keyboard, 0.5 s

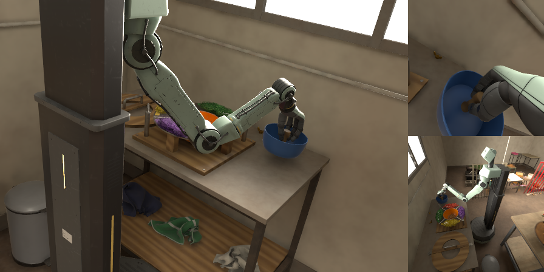R 426 650 1387, 0 100 0, 74 0 68, 14, tips 20 38 148, 27 71 150, 5 70 151, -16 65 145. Base. Camera 777, 6 45 89, 99 -13 0

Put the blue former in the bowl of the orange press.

> r45 x13 middle 0 0 -1
